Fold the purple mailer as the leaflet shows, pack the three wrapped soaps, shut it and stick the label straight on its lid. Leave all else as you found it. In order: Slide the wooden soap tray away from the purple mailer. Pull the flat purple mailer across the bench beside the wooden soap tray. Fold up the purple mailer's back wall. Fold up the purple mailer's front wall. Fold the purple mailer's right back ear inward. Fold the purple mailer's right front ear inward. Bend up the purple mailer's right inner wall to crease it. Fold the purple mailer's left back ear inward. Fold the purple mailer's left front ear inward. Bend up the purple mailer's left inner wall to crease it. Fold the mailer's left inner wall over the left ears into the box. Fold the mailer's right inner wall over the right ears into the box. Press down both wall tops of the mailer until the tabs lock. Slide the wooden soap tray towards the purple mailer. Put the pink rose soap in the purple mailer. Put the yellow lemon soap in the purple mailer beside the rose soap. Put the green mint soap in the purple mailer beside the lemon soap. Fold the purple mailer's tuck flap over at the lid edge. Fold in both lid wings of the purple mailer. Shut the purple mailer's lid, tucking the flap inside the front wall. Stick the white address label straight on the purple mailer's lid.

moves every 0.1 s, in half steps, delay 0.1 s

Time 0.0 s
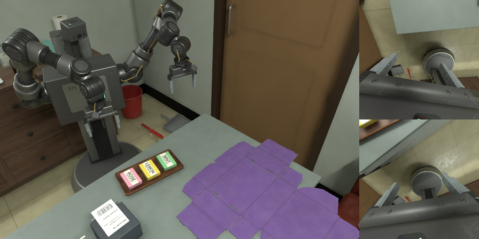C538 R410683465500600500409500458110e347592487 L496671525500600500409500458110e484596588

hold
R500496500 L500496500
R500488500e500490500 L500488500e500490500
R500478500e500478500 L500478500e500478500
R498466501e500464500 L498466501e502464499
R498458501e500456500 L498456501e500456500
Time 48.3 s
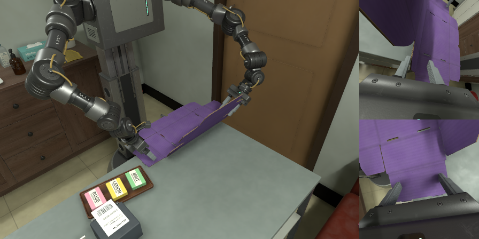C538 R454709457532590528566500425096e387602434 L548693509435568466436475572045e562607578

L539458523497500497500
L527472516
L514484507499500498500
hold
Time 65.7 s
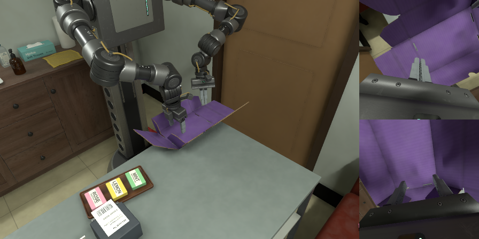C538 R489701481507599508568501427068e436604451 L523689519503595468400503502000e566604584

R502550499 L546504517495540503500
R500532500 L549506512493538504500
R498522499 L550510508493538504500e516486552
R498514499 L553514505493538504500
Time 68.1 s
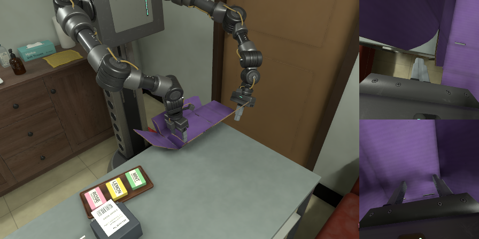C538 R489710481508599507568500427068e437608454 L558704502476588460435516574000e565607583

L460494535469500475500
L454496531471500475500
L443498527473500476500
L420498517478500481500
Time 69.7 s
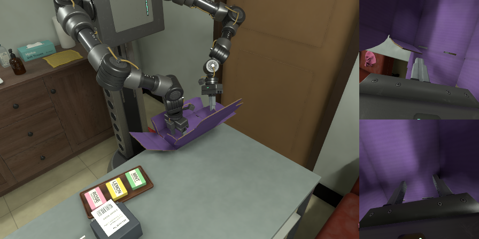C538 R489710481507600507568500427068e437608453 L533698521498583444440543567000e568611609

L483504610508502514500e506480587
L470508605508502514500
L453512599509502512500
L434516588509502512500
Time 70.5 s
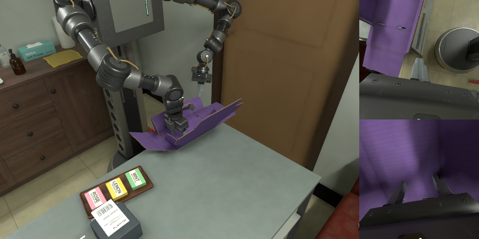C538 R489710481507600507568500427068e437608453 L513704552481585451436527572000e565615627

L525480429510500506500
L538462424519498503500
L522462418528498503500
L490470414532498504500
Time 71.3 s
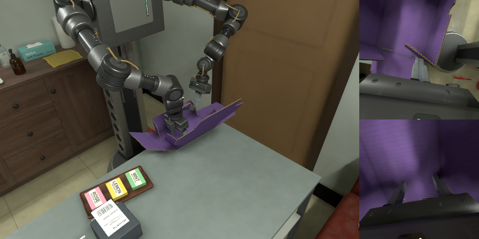C538 R489710481507599507568500427068e437608453 L507698525475593475433502574000e563609581

L539490506494500500500
L573490533485500498500
L569498552479500497500
L560504565481500499500
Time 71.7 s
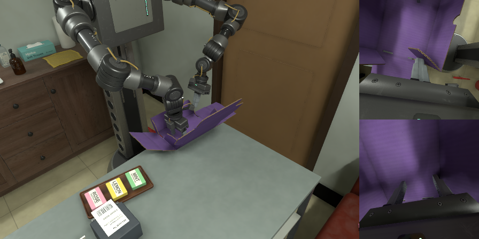C538 R489710481507599507568500427068e437608453 L513697527476592470433507574000e568607595

L557502568487500499500
L554500564494502500500
L550498557
L535500538500500500500e506480546
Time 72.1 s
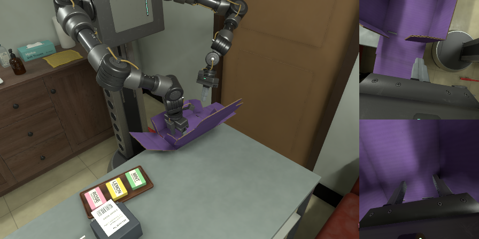C538 R489710481507599507568500427068e437608453 L524697541477590463434514574000e570604615

L520500520
L507500504
hold
hold
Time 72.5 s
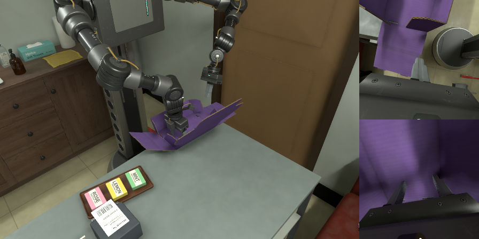C538 R489710481507599507568500427068e437608454 L528697545477590462434514574000e571603618

L517504508504492509500
L532508519509482518500
L540510525512478524500
L540510527513476526500
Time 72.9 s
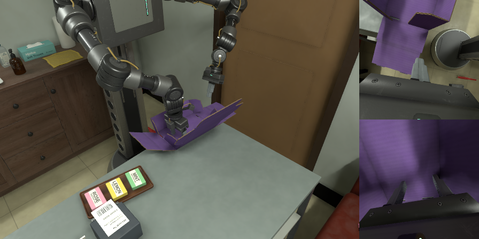C538 R489710481507599507568500427068e437608454 L531698548473589464428506569000e571601622

L540508525513476526500
L539510523513476526500
L537514521512478524500
L535522524512478524500
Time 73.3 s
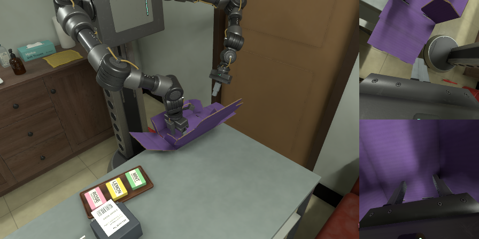C538 R489710481507600507568500427068e437608454 L539699553463587466418487556000e571601625

L538540525510476524500
L538560525508472523500
L522578515511470520500
L504580499514468515500e485550473
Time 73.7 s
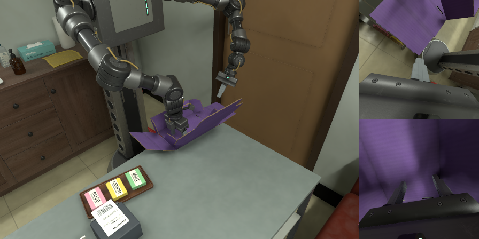C538 R489710481507600507568500427068e437608454 L546708558455582465413469539000e568607625

L480550480518468514500
L466510472518468512500
L468458471515472511500
L477426481513476509500
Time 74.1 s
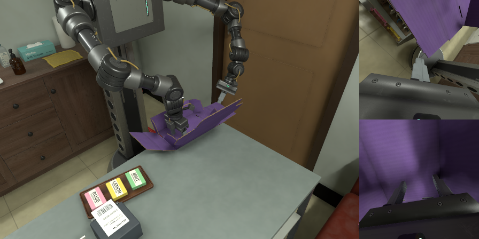C538 R489710481507599507568500427068e437608453 L542715554455582464411458516000e567611622

L483408473511480510500
L479410460511482510500
L480418441511480510500
L484426430511478512500e512474466
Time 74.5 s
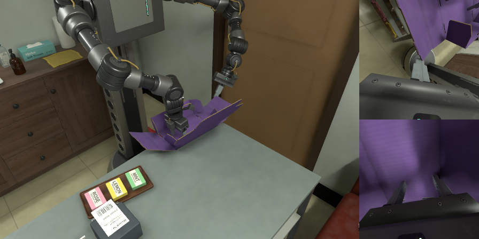C538 R489710481507600506568500426068e438608453 L538698550455582465412452498000e570604624

L477436429511476512500
L466442432514472513500
L452452436516470512500
L448460437516470514500
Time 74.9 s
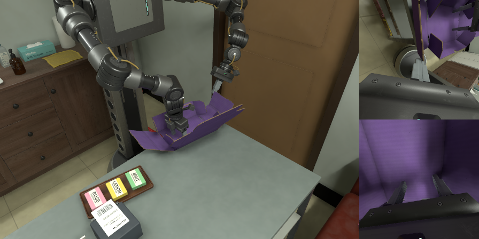C538 R490710480507600507568500426068e438608454 L533686538455582464419446478000e571602616

L445468434516472514500
L444476430514472513500
L439486425513474511500e490514424
L443494432510478508500e488514429
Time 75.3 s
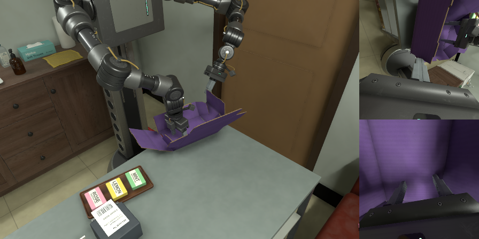C538 R490710480507600507568500426068e438608454 L522680526455582465430443457000e570604604

L488496476505488505500e499500480
L539500531
L575510565
R494508502500500500540 L579524572
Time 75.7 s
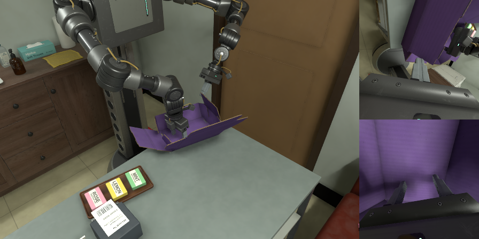C538 R490710480508599507568500426068e437608453 L522680524455582465435443450000e571603608

R490472503501502498540 L575538565
R485432500501506498540 L569548558
R484396496503510495539 L561554552
R481392497503510495500e470434458 L553554544e495504522
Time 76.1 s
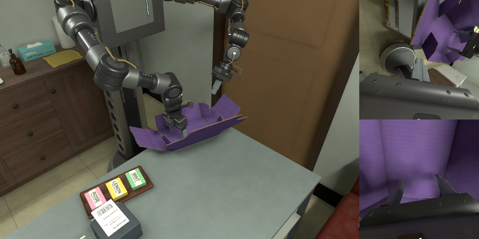C538 R488701481509599507565500424093e433602448 L537687537455582464436442450000e571603619

R467402492505508495500 L537540530
R450418482508504492500 L521522515
R431452473510502489500 L507508504
R422482469510500489500
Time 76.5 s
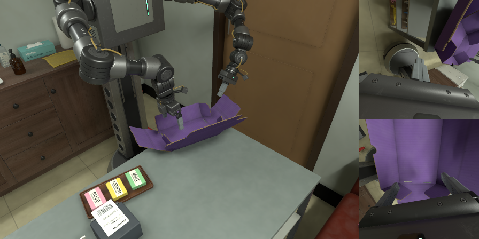C538 R481683478515598510562499421110e420593438 L544695543454582464436442450000e570604620

R441498478506500492500 L498500499
R468500488503500495500
R491500498
hold
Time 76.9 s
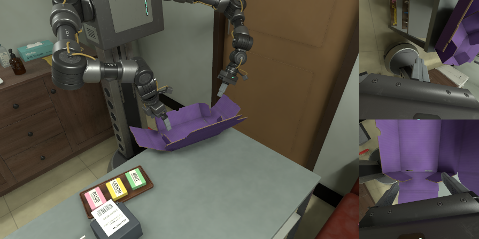C538 R470682474520597514562499421110e408594435 L543694543455582464435443450000e570604620

hold
hold
hold
hold
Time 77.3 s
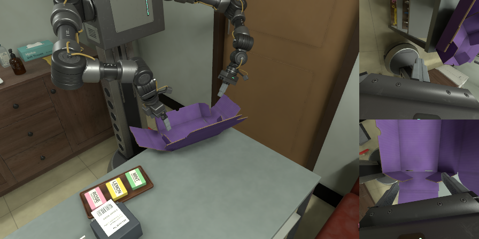C538 R470682474520597514562499421110e408594435 L543695543455582464435442450000e570604620

hold
L499498502
hold
hold
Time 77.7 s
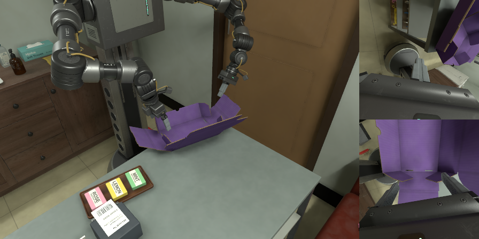C538 R471682475519597514562499421110e408594435 L543694543455582464435442450000e570604621

hold
hold
hold
R496510499500512500500 L516500483500516500500
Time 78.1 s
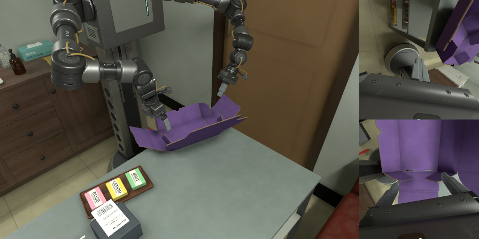C538 R471682474519597514562499421110e408594435 L543694543455582464435442450000e570604621

R491520498500526500500 L530498465500530500500
R487526499500534500500 L537494443500534500500
R489526497499532498500 L530490432502528499500
R494526500499520498500e495516503 L512476418502518499500
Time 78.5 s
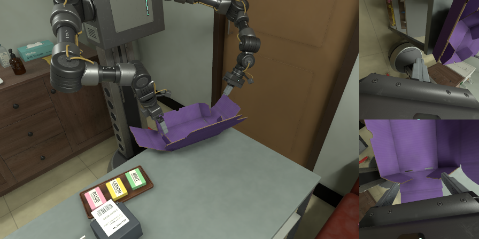C538 R469687474522597509545498411110e406598435 L549693533448582474427442464000e570602603

R501524502500508500484 L490464416
R501518502 L477462436
R503518503500500500469 L473468461
R510516506497500505500 L471474477
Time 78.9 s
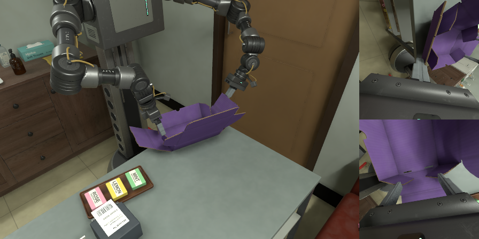C538 R468689474523597508541497409079e406599436 L546686521448582476426443466000e569600591

R517512510494500510476 L465474478
R522514513493498514500 L460476475
R524516512491498515476 L459478476e499492490
R520520511493500514500 L454480473e498494484
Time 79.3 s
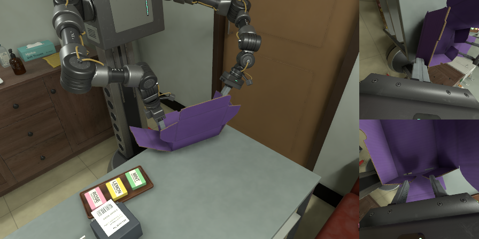C538 R472691476516599503542496409040e417600439 L539682516448582476426443466000e569599589

R517522510495500514475 L451482469e494498479
R508526508499500511500 L449488470e492504477
R505526505504500507500 L454494473
R499520502 L466498480
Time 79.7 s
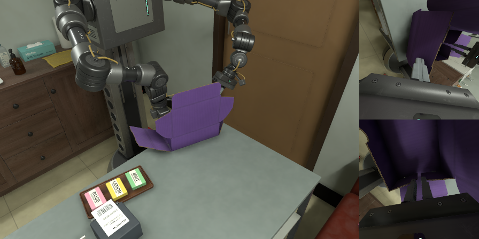C538 R475694478509600502541498409013e424601442 L529679511448582476425443466000e568599585

L482500488
R496516499
hold
hold
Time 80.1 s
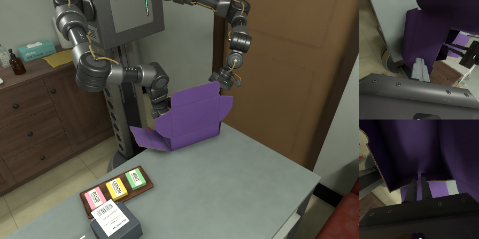C538 R475695478509600503541499409012e424601442 L527679509448582476426443466000e567600584

R496514499
hold
L501500496
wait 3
L518512489500502500540
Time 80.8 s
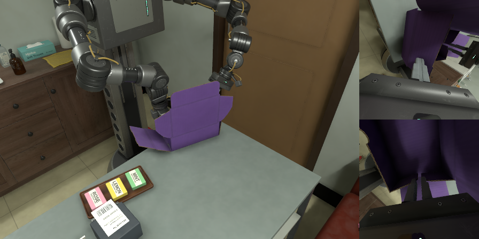C538 R475695478509600503541499409012e424601442 L527679509448582476426443466000e567600584

L530522482500502500540
L510530477500502500540
L477532475498502499540
L459538476490500494534
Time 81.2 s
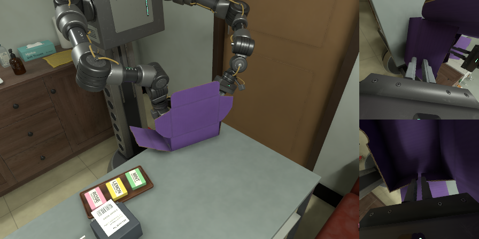C538 R475695478509600503541499409012e424601442 L528684505447582476425442468031e565602579

L463544477483498490517
L474544480479498483500
L486540485480498472494
L495538489483496465500
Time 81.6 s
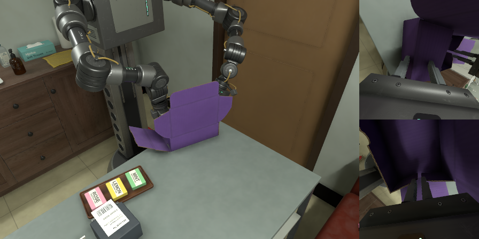C538 R475695478509600503541499409013e424601442 L523691502457584466419448474044e563609581

L501538489486492462496e493518504
L503542489490490461500e488518495
L503544489492490461500
L505542488494488460500
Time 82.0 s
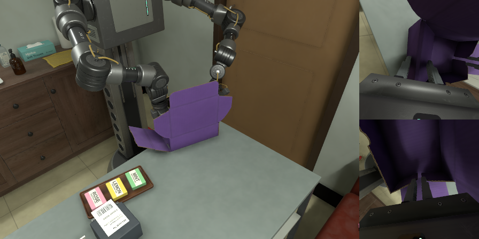C538 R475695478509600503541499409013e424601443 L523698500482588457409468472041e561612581

L508536490496486460496
L506530492498484461500
L506522492499484465497
L507512496501488473500
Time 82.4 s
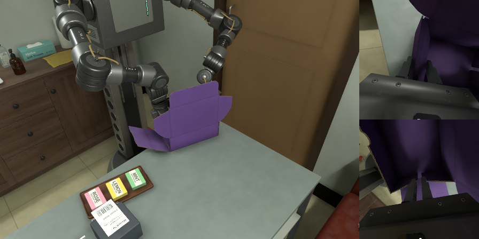C538 R475695478509600503541499409013e424601443 L524704499510588454407492463034e556617576

L508508498504492482490
L513502501504496491490
L513500503503498497490
L518498504501498498490e509490502
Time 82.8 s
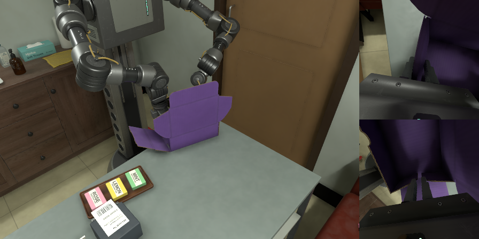C538 R475695478509600503541499409013e424601443 L526704499518588456408499460024e555618574

L520498505501500498490
L518498504501500498490
L513500503503500497491
L509504502501498498492
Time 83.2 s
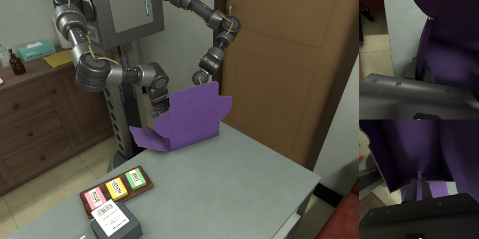C538 R475695478509600503541499409013e424601442 L527704499518588456408499460012e556617574

L506508500
hold
hold
R496502499 L504508501500500500497
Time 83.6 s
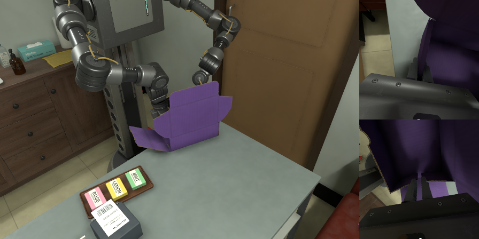C538 R475695478509600503541499409013e424601443 L528704500519588457408500460009e555617574

R496488499
R498476499
R500470500
R511476493500494500500 L508508500500496500500
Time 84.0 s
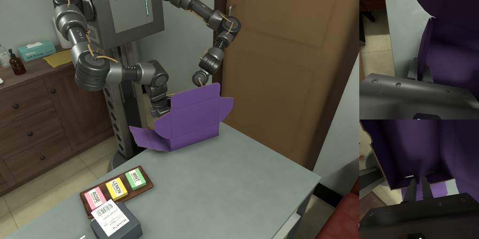C538 R474691478508600503541499409015e424599442 L528704500519588457408500460009e556617574

R518490483500490500500 L515506500500490500500
R533496469501484502500 L520506499500484500500
R541498460501480502500 L524506498500480500500
R548496454500478500500 L526506497500476500500
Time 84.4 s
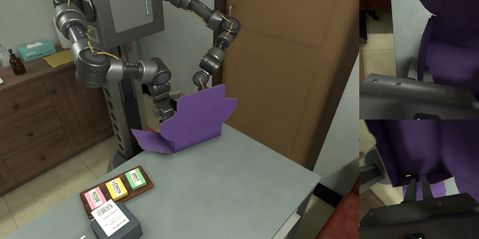C538 R480689473507600504550500414015e426596442 L531704499523588458412500452009e555618574

R548496454500476500500e525480508 L526506497500474500500
R549496456500476500500e532478512 L526506497500476500500
R547496459500478500500 L526506497500476500500
R541498467500482500500 L522506498500480500500
